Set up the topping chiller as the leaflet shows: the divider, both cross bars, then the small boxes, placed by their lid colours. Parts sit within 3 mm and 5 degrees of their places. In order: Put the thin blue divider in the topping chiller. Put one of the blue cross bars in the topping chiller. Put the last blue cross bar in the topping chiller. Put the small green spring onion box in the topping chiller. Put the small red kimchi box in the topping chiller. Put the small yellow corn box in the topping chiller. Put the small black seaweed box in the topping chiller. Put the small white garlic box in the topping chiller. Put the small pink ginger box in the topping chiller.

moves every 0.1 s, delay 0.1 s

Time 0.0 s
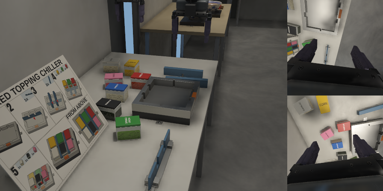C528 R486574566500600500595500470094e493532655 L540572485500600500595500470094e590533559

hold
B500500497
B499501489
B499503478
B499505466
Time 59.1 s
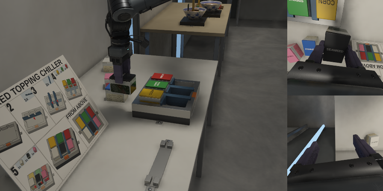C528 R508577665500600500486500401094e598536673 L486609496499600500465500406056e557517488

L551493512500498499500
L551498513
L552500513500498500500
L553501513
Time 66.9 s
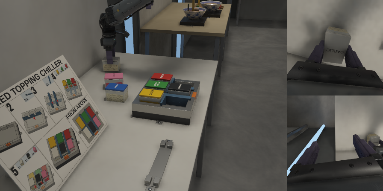C528 R508577665500600500486500401094e598536673 L456632607500600500490500401056e519538556

L512459481
L518462470500501499500
L523469463500502499500
L527477457499502500500
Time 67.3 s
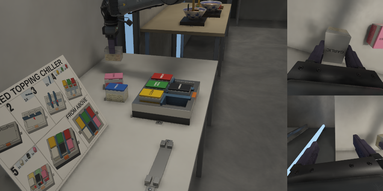C528 R508577665500600500486500401094e598536673 L462617597500600501488501401056e531541549

L528483455499502500500
L528488454
L529490454500502500500
L530493454500503500500
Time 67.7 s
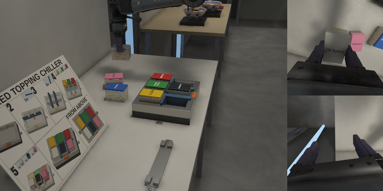C528 R508577665500600500486500401094e598536673 L474610577499600500485500401056e551543543

L530495454
L529496454499502499500e531493502
L529498454499502499500e527493504
L528499454500502500500
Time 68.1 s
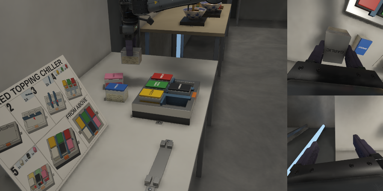C528 R509577665500600500486500401094e598536673 L487608557500600500481500402056e568540542

L530500454500503500500
L530500454
L529500454499502499500
L529500454500502499500
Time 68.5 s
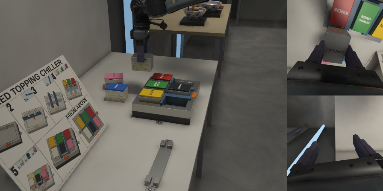C528 R509577664500600500486500401094e598536673 L500608536500600500478500402056e579537546

L528500454500502500500e506497499
L529502454499502500500e509496485
L530502452499502499500e510495481
L529503455500502500500e510494480
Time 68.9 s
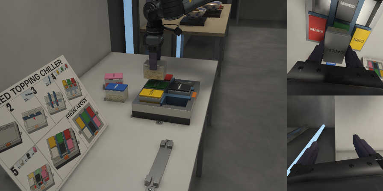C528 R509577664500600500486500401094e598536673 L514609513500600500474500403056e584534544

L528503455500502500500
L528504456500502500500
L525505460500502500500
L519508469499502500500
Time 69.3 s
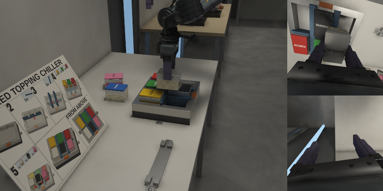C528 R509577664500600500486500401094e598536673 L526611494500600501471500404056e589531533

L512509480
L506506491
hold
hold
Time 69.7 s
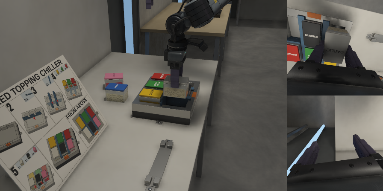C528 R509577664500600500486500401094e598536673 L529613488500600500470500405056e591529531

hold
L500499500
L500500500
L499507500
L499514500501500500500
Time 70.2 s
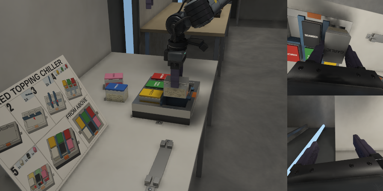C528 R508577664500600500486500401094e598536673 L529615488500600500470500405056e591529531

L499516500
L500516500
L500517500
L500518500
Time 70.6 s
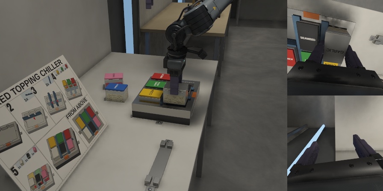C528 R508577665500600500486500401094e598536673 L529621488500600501470501405056e590529530

L500517500
L500516499
L500512500
L500508500500500500514
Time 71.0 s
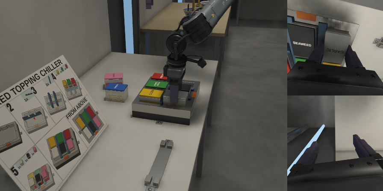C528 R508577665500600500486500401094e598536673 L529629488500600500470500404056e589529528

L500504500500501500510
L500501500e500501504
hold
hold
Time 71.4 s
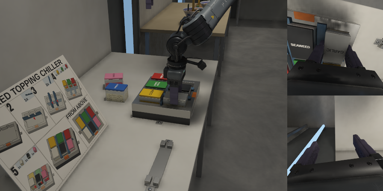C528 R508577665500600500486500401094e598536673 L529630488500600500470500405066e588530529

hold
hold
hold
L500488500
L498476502500499500512
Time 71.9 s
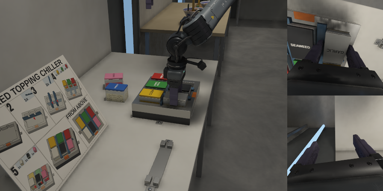C528 R508577665500600500486500401094e598536673 L529628488500600500470500405066e589530529

L488475512500498500500
L475479525500496500500
L466486534500495500500
L463493537500494500500
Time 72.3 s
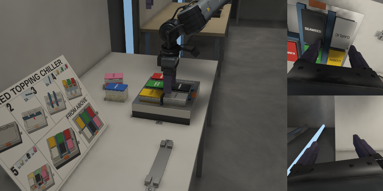C528 R508577665500600500486500401094e598536673 L520619498499600500475500403078e586532536

L463497538500494500500
L462498539500494500500
L462498538500494500500
L462499538500495500500
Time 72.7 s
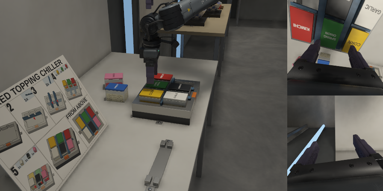C528 R509577664500600500486500401094e598536673 L505618513500600500483500401078e581536541

L462500538500495500500
L462500538500494500500
L463501538501494500500
L463502538501494500500
